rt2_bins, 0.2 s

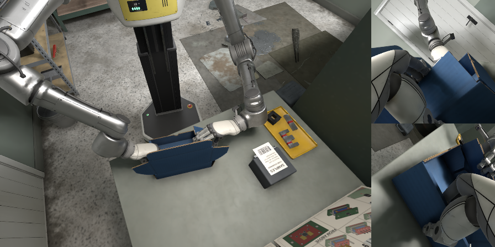R 623 -114 27, 37 8 -93, -23 97 0, 3, tips 17 39 134, 21 60 135, 6 57 135, -11 54 131. L 610 94 87, 26 -61 -75, 0 78 -63, 70, tips 11 -6 134, 25 -93 135, 6 -91 135, -11 -99 131. Base. Camera 896 -21 766, -51 9 -86, 22 97 -3

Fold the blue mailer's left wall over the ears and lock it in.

0 128 128 128 128 128 128 255 128 128 128 128 128 128 128 129 129 128 128 128 128 128 128 128 128 128 112 128 134 128 128 126 128 128 127 128 128 127 128 128 128 128
